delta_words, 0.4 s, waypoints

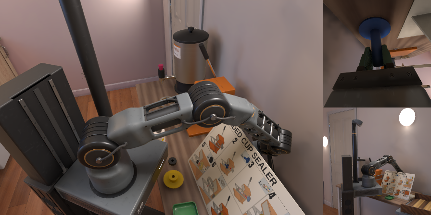R 340 715 560, -13 85 51, -97 0 -25, 26. Base. Camera 1585, -4 63 77, 100 6 0

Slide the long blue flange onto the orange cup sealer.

R left 5 up 51 away 1 tipnear 1 ccw 2 tipright 2 close 5 B500500500
